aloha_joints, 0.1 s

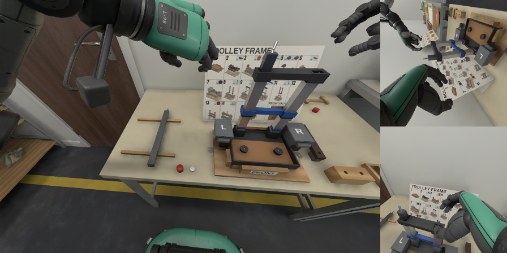R joints 125 88 -78 115 105 -63 44, 503 -274 1116, 15 57 -81, 99 -6 14, 44, tips 15 17 124, 24 76 125, 6 76 125, -10 40 66, -21 39 59. L joints 91 45 -47 131 69 -75 -28, 484 37 1076, 77 1 -64, 1 100 2, 38, tips 15 -21 124, 24 -73 125, 6 -73 125, -10 -40 66, -21 -39 59. Torso joints 157. Base. Head 5 35. Camera 191 8 1194, 66 7 -75, 9 -100 -2
[1.582, 0.780, -0.812, 2.278, 1.209, -1.310, -0.489, 0.39, 0.015, -0.021, 0.124, 0.024, -0.073, 0.125, 0.006, -0.073, 0.125, -0.010, -0.040, 0.066, -0.021, -0.039, 0.059, 2.174, 1.537, -1.366, 2.002, 1.837, -1.096, 0.772, 0.46, 0.015, 0.017, 0.124, 0.024, 0.076, 0.125, 0.006, 0.076, 0.125, -0.010, 0.040, 0.066, -0.021, 0.039, 0.059, 0.157, 0.000, 0.000, 0.000, 0.089, 0.604]

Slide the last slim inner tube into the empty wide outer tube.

[1.478, 0.880, -0.774, 2.197, 1.362, -1.274, -0.606, 0.39, 0.015, -0.021, 0.124, 0.024, -0.073, 0.125, 0.006, -0.074, 0.125, -0.010, -0.040, 0.065, -0.021, -0.039, 0.059, 2.174, 1.536, -1.367, 2.002, 1.836, -1.096, 0.773, 0.46, 0.015, 0.017, 0.124, 0.024, 0.076, 0.125, 0.006, 0.076, 0.125, -0.010, 0.041, 0.065, -0.021, 0.039, 0.060, 0.157, 0.000, 0.000, 0.000, 0.088, 0.604]
